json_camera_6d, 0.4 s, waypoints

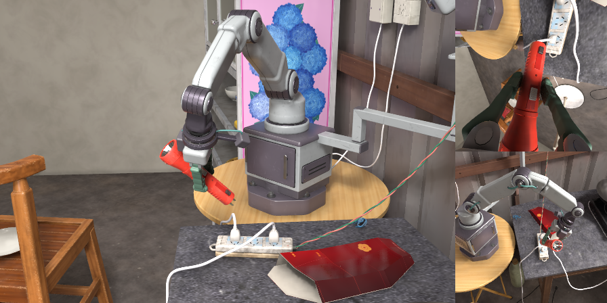R -51 53 1078, 2 67 75, -27 72 -64, 33. Camera 603, -2 -94 -34
{"arm": {"position": [-0.051, 0.053, 1.078], "rotation": [0.964, 0.187, -0.190, -0.266, 0.722, -0.639], "gripper": 0.033}}

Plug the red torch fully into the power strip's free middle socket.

{"arm": {"position": [-0.031, 0.055, 1.058], "rotation": [0.719, 0.503, -0.480, -0.695, 0.506, -0.510], "gripper": 0.001}}
